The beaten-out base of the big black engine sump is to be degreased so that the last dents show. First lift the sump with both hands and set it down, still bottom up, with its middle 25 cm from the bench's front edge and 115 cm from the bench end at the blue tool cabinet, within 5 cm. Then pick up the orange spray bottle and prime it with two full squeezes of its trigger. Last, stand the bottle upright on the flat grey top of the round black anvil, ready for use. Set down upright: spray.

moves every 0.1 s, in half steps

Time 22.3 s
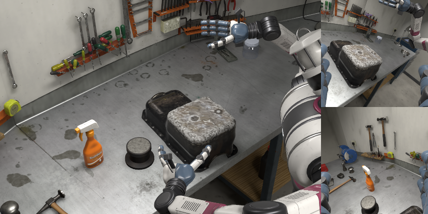C540 R540735628401507490490507599126t500425645i523574647m500574647r477574647e652785658 L515768510520507598594469483126t500576645i523426647m500426647r477426647e556724408

hold
E490497
E465488
E432476
E402466
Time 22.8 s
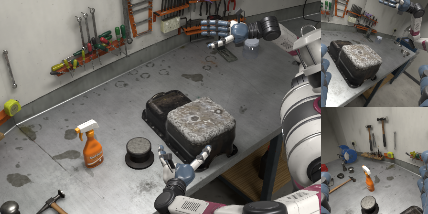C540 R540735628401507490490507599126t500425645i523574647m500574647r477574647e652785658 L515768510520507598594469483126t500576645i523426647m500426647r477426647e556724408

E387461
E390462
E413470
E447481
hold
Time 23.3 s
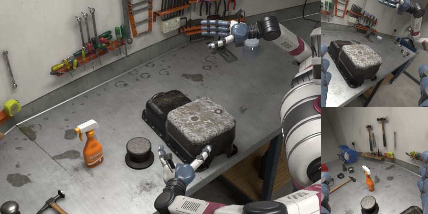C540 R540735628401507490490507599126t500425645i523574647m500574647r477574647e652785658 L515768510520507598594469483126t500576645i523426647m500426647r477426647e556724408

hold
hold
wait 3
E503500
E521500
E550500
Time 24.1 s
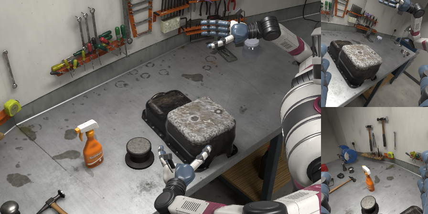C540 R540735628401507490490507599126t500425645i523574647m500574647r477574647e652785658 L515768510520507598594469483126t500576645i523426647m500426647r477426647e556724408

E576500
E584500
E569500
hold
hold
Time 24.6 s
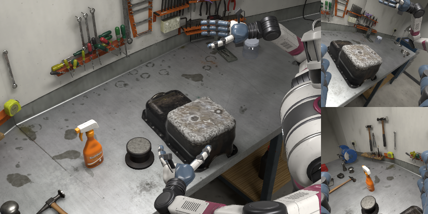C540 R540735628401507490490507599126t500425645i523574647m500574647r477574647e652785658 L515768510520507598594469483126t500576645i523426647m500426647r477426647e556724408

hold
hold
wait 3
R500502500 L500502500
R500510500e502508501 L500510500e500516496
R500522500e502520501 L500522500e501532494
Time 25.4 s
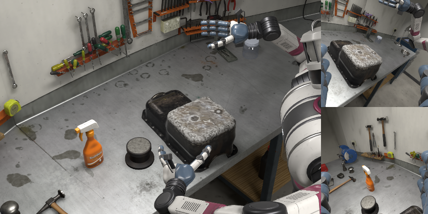C540 R540736628401507490490507599126t500425645i523574647m500574647r477574647e652785658 L515768510520507598594469483126t500576645i523426647m500426647r477426647e556726408

R500536500e500534500 L500536500e501546494
R498546499e501544498 L500546500e499554493
R497556501e505550496 L498556499e495560493
R497554501e505548496 L498556499e494556494
R497548501e502544496 L498550499e496550495
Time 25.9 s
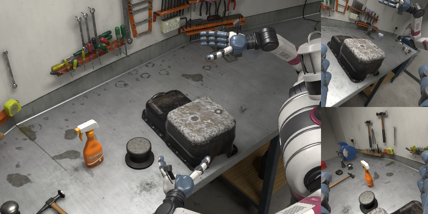C540 R540748628401507490490507599126t500425645i523574647m500574647r477574647e653796657 L514781510520507598594469483126t500576645i523426647m500426647r477426647e555739406

R500542500e498540499 L499542502e496546495
R500544500e498544499 L499544502501500498500e496548495
R497548501499500497500e496546500 L500548500e495552493
R497546501e496546498 L498546499e496552491
R497544501e499542497 L498544499498500499500e493548492
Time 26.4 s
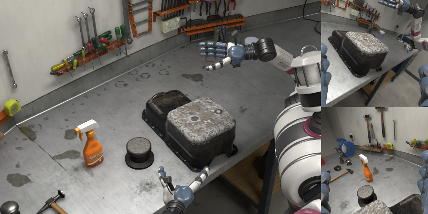C540 R539760628401508490490508599126t500425645i523574647m500574647r477574647e652808657 L514793510520506598593468483126t500576645i523426647m500426647r477426647e554753405

R495546502e499540497 L498544499e493548492
R485556503500500496500e494538499 L499544502e492550489
R480556503499500493500e490532501 L497538501e491544491
R478558502499500493500e490528501 L500536500e494542490
R474570502500500491500e487532502 L503540499e493548487
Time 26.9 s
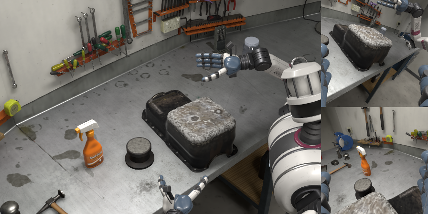C540 R536774629401512490491508599126t500425645i523574647m500574647r477574647e651817657 L514804510520507598593468483126t500576645i523426647m500426647r477426647e552764402

R470574502499500490500e485534503 L500538500e492550485
R474560502499500490500e479534505 L500528500502500501500e496548482
R486536501e485524503 L504514500e499532486
L505500498501500503500e502512492
R500504500 Le503500499
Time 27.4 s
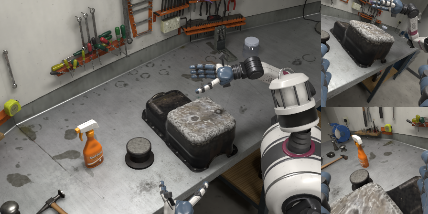C540 R531787629402518490491509599126t500425645i523574647m500574647r477574647e647824657 L514810510520507598594469483126t500576645i523426647m500426647r477426647e552774398

hold
hold
hold
hold
Lt500503499i500497499m500497499r500497499
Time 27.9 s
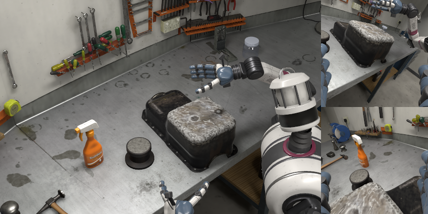C540 R531787629402518490491509599126t500425645i523574647m500574647r477574647e648824657 L515810510520507598594469483126t500576645i523426646m500426646r477426646e552774398

Lt500511494i500489495m500489495r500489495
Lt500519487i500480488m500480488r500480488
Lt500522483i500480487m500480487r500480487
Lt500518485i500482487m500482487r500482487
Lt500512489i500489491m500489491r500489491
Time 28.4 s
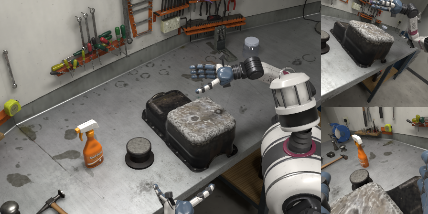C540 R531787629402518490491509599126t500425645i523574647m500574647r477574647e648824657 L515810510520507598594469483126t500598629i523402632m500402632r477402632e552774398

hold
hold
R491498504507498495500
R477494508518496492500
R455496519531494485500
